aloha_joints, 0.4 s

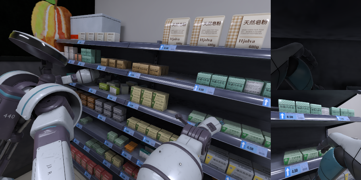R joints -37 58 80 114 81 -27 40, 530 -727 1164, 73 26 -63, 63 -60 49, 119, tips 21 -14 152, 30 130 154, 6 130 155. L joints 107 46 -66 80 29 -29 84, 1048 258 1217, 68 -47 -57, -73 -36 -58, 66, tips 21 -15 153, 29 -101 155, 6 -102 155. Torso joints 421. Base. Camera -184 -778 1501, 80 54 -26, 57 -81 10
[1.869, 0.800, -1.156, 1.400, 0.512, -0.514, 1.468, 0.56, 0.021, -0.015, 0.153, 0.029, -0.101, 0.155, 0.006, -0.102, 0.155, -0.653, 1.005, 1.405, 1.991, 1.409, -0.475, 0.700, 1.00, 0.021, -0.014, 0.152, 0.030, 0.130, 0.154, 0.006, 0.130, 0.155, 0.421, 0.000, 0.000, 0.000]

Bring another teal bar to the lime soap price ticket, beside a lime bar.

[1.887, 0.778, -1.202, 1.446, 0.569, -0.488, 1.437, 0.56, 0.022, -0.014, 0.153, 0.029, -0.101, 0.155, 0.006, -0.102, 0.155, -0.653, 1.005, 1.403, 1.990, 1.411, -0.473, 0.699, 1.00, 0.021, -0.014, 0.152, 0.030, 0.130, 0.154, 0.006, 0.130, 0.155, 0.422, 0.000, 0.000, 0.000]
